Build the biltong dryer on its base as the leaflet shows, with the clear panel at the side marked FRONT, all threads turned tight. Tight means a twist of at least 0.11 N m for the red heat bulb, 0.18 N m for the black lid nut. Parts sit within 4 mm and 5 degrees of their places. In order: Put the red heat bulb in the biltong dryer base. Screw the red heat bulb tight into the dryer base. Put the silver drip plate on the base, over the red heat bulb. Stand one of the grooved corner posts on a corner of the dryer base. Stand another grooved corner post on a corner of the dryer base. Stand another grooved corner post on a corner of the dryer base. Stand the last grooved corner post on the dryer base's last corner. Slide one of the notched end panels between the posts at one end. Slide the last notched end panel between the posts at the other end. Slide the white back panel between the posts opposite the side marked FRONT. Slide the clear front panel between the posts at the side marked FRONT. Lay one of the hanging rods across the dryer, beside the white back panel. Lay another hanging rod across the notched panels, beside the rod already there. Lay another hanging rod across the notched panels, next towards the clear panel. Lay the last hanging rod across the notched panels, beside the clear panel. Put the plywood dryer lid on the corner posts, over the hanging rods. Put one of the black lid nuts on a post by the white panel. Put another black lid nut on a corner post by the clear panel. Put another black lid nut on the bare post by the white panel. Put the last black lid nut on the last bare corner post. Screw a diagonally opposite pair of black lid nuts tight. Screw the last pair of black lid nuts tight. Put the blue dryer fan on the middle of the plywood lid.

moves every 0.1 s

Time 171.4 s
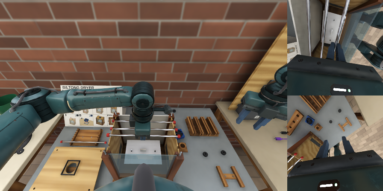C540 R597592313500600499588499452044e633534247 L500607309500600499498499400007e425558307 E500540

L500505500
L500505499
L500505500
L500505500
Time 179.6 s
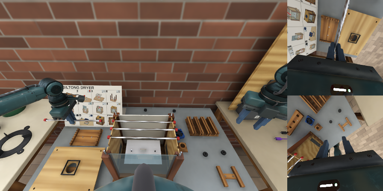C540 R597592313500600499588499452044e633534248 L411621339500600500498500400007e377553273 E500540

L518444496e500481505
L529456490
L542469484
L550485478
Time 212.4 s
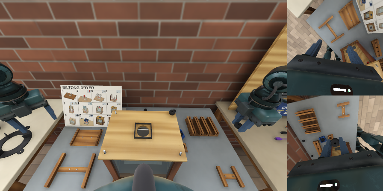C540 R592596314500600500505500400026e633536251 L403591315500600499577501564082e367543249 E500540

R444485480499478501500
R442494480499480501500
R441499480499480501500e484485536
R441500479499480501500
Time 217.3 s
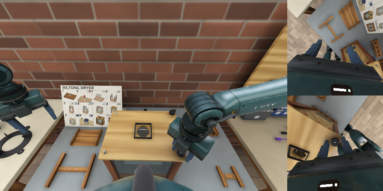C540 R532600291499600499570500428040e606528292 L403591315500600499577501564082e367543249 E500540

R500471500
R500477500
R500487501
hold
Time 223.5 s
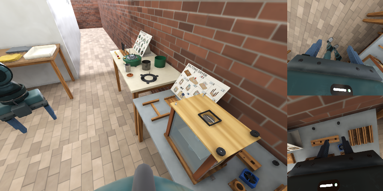C540 R656605305538591515539499408040e634546222 L403591315500600499577501564082e367543249 E500540

R534546505e501497515
R530549504e503494521
R529550504e502491529
R527551503e500495536
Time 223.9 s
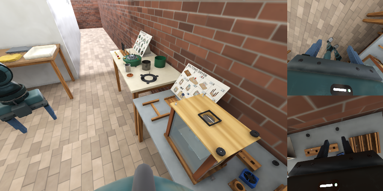C540 R670627306540590515539498408040e635544231 L403591315500600499577501564082e367543249 E500540

R525545505e498501538
R521540504e496507535
R515530504
R510520503
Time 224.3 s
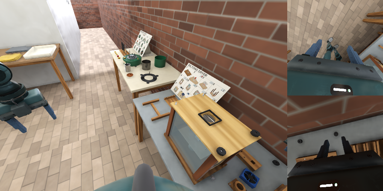C540 R679644307540590515539498408040e634545246 L403591314500600499577501564082e367543249 E500540

R505509502e498507506 Le501500500
hold
hold
hold
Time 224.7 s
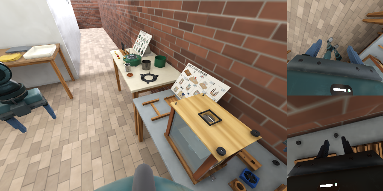C540 R680646307540590516539499408040e633546247 L403590315500600499577501564082e367543249 E500540

R500501500 L500501500
R500506500e499505500 L500505500
R500513500e500513500 L500513500e500511500
R500521500e500520500 L500521500e500520500
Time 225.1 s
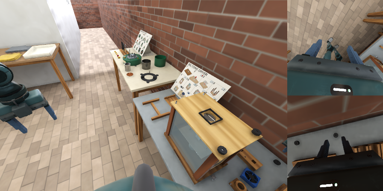C540 R680647307540590516539499408040e633546248 L403592315500600499577501564082e367541249 E500540

R500524501e500524501 L500525500e500524500
R500525501e500524501 L500525500e500523500
R500522500e500523499 L500522500e500523500
R500516500e501518497 L500515500e500519500
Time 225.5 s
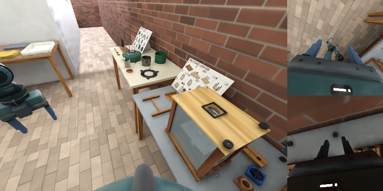C540 R680647307540590516539499408040e633546248 L403592314500600499577501564082e367542249 E500540

R500507500 L500507500
hold
hold
hold
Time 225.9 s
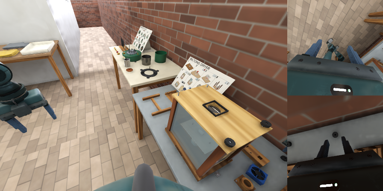C540 R680646307540590516539499408040e633547247 L403591315500600499577501564082e367542249 E500540

hold
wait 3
R505511502
R511523504501500500500
R514529505
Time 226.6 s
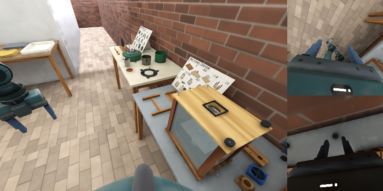C540 R682651308540590516539499408040e632550252 L403591315500600499577501564082e367542249 E500540

R514529506500500500495
R511524505
R508518504
R505509502
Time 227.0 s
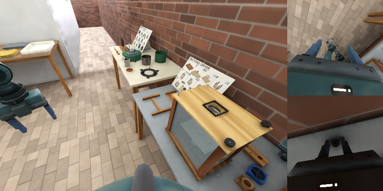C540 R687662310540590516539499408035e627561261 L403591315500600499577501564082e367542249 E500540

hold
hold
R501500500500500500481
hold
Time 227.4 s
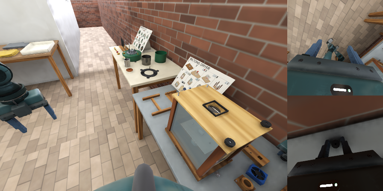C540 R687663310540590516539499408035e626562262 L403591315500600499577501564082e367542249 E500540

R500501500
hold
hold
hold
hold
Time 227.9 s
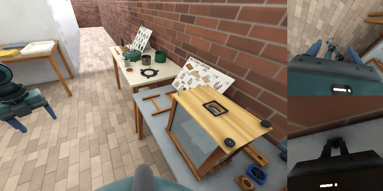C540 R688663310540590516539499408024e626563262 L403591315500600499577501564082e367542249 E500540

R499500500500500500490
hold
hold
hold
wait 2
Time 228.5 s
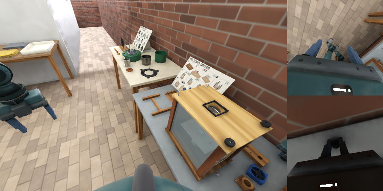C540 R687663310540590516539499408024e626562261 L403591315500600499577501564082e367542249 E500540

R501498500e499499500 L500498500e500498500
R501492500e499492500 L500491500e500492500
R500483500e501483500 L500483500e500485500
R500477500e502476498 L500477500e500481500
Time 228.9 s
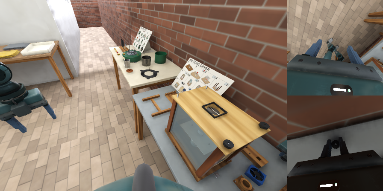C540 R688663310540590516539499408024e626561261 L403591315500600499577501564082e367541249 E500540

R500478500e502478498 L500478500e500481500
R499482500e501481499 L500481500e500483500
R499484500e500484500 L500485500e500484500
R500485500e498485501 L500486500e500483500
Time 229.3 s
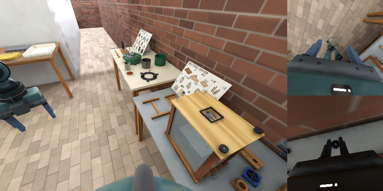C540 R687661310540590516539499408024e627561261 L403589315500600499577501564082e367542249 E500540

R500490500e496491503 L500490500e500484499
hold
hold
hold
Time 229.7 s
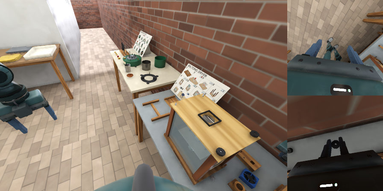C540 R687664310540590516539499408024e626563262 L403592315500600499577501564082e367543249 E500540

hold
hold
R500487500 L500500500
R499472501
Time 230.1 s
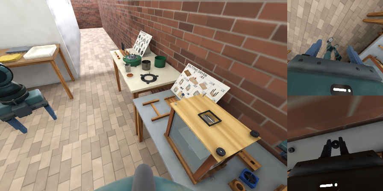C540 R687659310540590516539499408024e627561261 L403592315500600499577501564082e367543249 E500540

R494457503500499500500
R486450507500498500500
R479448511500497500500
R474448515500496500500
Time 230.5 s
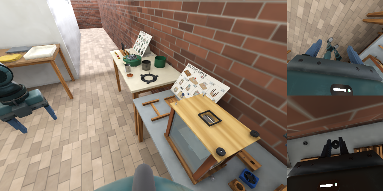C540 R681638314540590518542499409024e633547249 L403592315500600499577501564082e367543249 E500540

R473449516500496500500
R473448516500496501500
R473448516500495501500
R472449517499495500500
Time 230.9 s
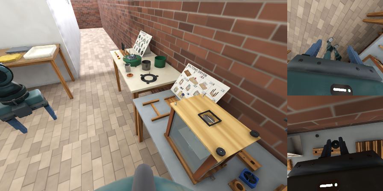C540 R669615321538590521548500412024e635542240 L403592315500600499577501564082e367543249 E500540

R471450518499496500500
R468452519500495500500
R463460522500495500500
R458469525499495500500
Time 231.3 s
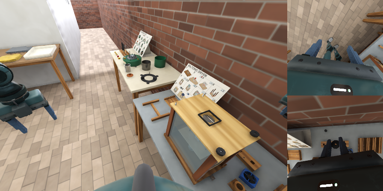C540 R656597329537590523553500415024e635541241 L403592315500600499577501564082e367543250 E500540

R452480528499495500500
R449490530500495500500e494492531 Le499500500
R447497531500495500500e491491534
R447499531500495501500e489492535
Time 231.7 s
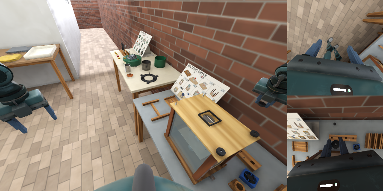C540 R632592343535590526560499420024e632537254 L403591315500600499577501564082e367543249 E500540

R447500530500496501500e486493537
R447500530500496500500
R447500530500495500500
R447500531500495500500
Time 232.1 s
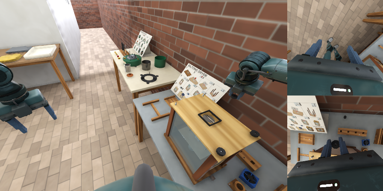C540 R608592356533590528565499424024e624535272 L403591315500600499577501564082e367543249 E500540

R448500530500495500500
R450500529501496500500
R458500525501497501500
R466501520500497501500
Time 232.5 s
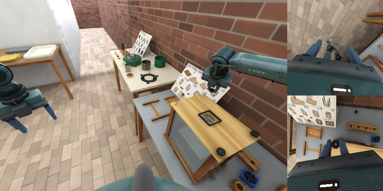C540 R588592368531590530569500428024e612534287 L403591315500600499577501564082e367543249 E500540

R478506512500497500500
R489510506
R497507502
hold
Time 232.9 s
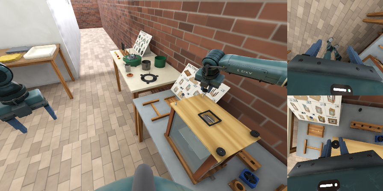C540 R584595371531590530571499430024e608535292 L403591315500600499577501564082e367543249 E500540

hold
R500500500
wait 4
R500501500
R501503500
R501505500
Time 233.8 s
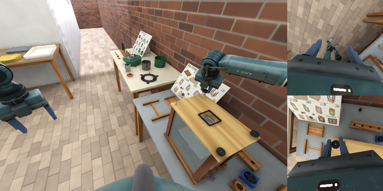C540 R584596371531590530571499430024e608536291 L403591315500600499577501564082e367543249 E500540

R501506500
R501505500
R500505500
R500504500
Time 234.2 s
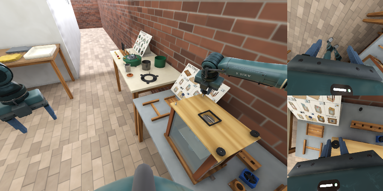C540 R584598371531590530571499430024e608537292 L403591315500600499577501564082e367543249 E500540

R500503500
R500503500
R500503500
R500504500
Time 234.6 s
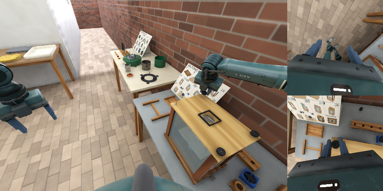C540 R584599371531590531571499430024e608537292 L403591315500600499577501564082e367543249 E500540

R499505500
R499505500
R500506500
R500505500
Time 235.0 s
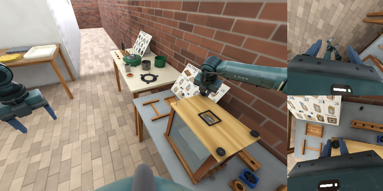C540 R584601371531590530571499430024e608538292 L403591315500600499577501564082e367543249 E500540

hold
R500500500
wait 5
R500500500500500500516
hold
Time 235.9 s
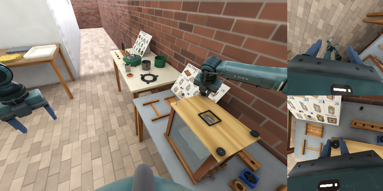C540 R584602371531590530571499430025e608538292 L403591315500600499577501564082e367543249 E500540

hold
hold
hold
hold
R500486500
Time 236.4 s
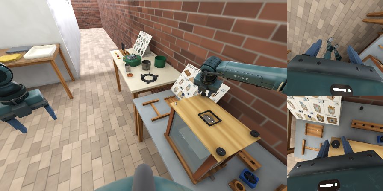C540 R584602371531590530571499430040e608538292 L403591315500600499577501564082e367543249 E500540

R500471500
R500456500
R500446500
R500441500
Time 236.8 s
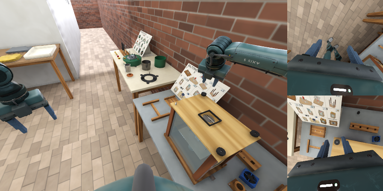C540 R584581371531590531571500430040e608531291 L403591315500600499577501564082e367543249 E500540

R500441500
R500441500
R500441500
R500440500
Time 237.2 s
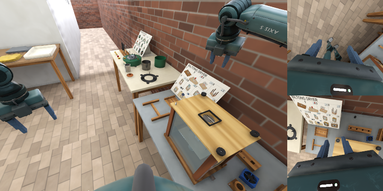C540 R584554371531590531571499429040e605521291 L403591315500600499577501564082e367543249 E500540

R500441500
R500446500
R500452500
R500464500
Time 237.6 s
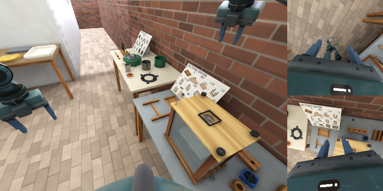C540 R584532371531590530571499429040e598511292 L403591315500600499577501564082e367543249 E500540

R500477500
R500489501
hold
hold
hold
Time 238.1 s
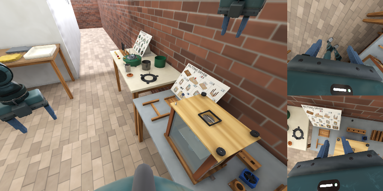C540 R584527372532590530571499429040e595508292 L403591315500600499577501564082e367543249 E500540

hold
hold
R500502500 L500502500
R500507500e500504498 L500507500e500507500
R500512500e500510498 L500512500e500513500
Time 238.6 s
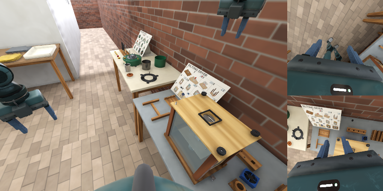C540 R584528372532590530571499429040e596507292 L403592315500600499577501564082e367542249 E500540

R500515500e499516500 L500516500e500517500
R500519500e500519500 L500519500e500519500
R500524500e502522500 L500523500e500521500
R500524500e503522500 L500524500e500520500
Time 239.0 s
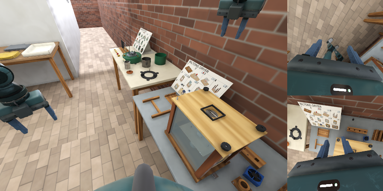C540 R584529372532590530571499429040e596507292 L403593315500600499577501564082e367542249 E500540

R500521500e502520500 L500522500e500519500
R500518500e500518500 L500518500e500517500
R500518500e500518500 L500518500e500518500
R500518500e500518500 L500518500e500518500
